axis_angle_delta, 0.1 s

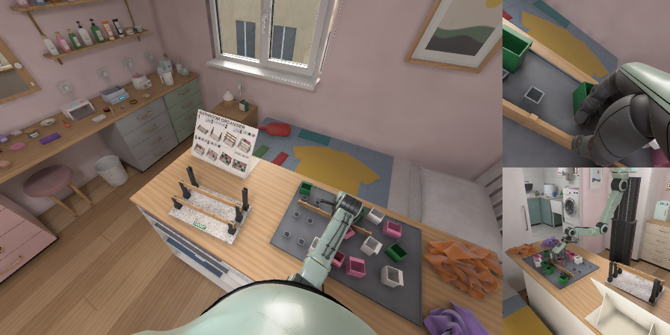R 706 -170 79, 2 0 -100, 97 -24 2, 16, tips 19 38 149, 31 74 150, 8 74 150, -13 48 80. Base. Camera 105 27 904, 64 24 -73, 35 -94 0

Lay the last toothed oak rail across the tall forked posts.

position: 0.0 -0.1 -0.1; rotation: -0.89 0.04 -0.45 0.3; gripper: 1.7; thumb: 0.0 0.0 0.0; index: 0.0 0.1 0.0; middle: 0.0 0.0 0.0; ring: 0.0 0.0 0.0
base: 0.0 0.0 0.0
